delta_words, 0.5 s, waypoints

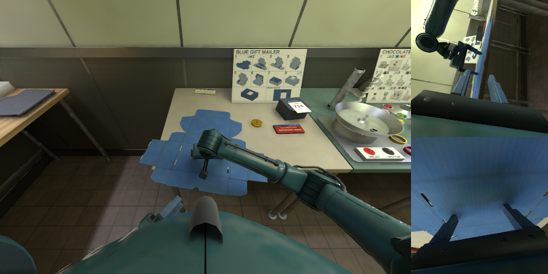R 12 498 372, 0 90 44, -100 0 0, 102. L -91 500 183, 62 0 78, -1 100 0, 40. Base. Head 0 46. Camera 515, 0 72 70, 100 0 0

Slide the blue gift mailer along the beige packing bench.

R right 23 up 49 away 4 tipnear 8 cw 8 tipleft 5 open 1 L left 1 away 2 tipaway 0 B500500500
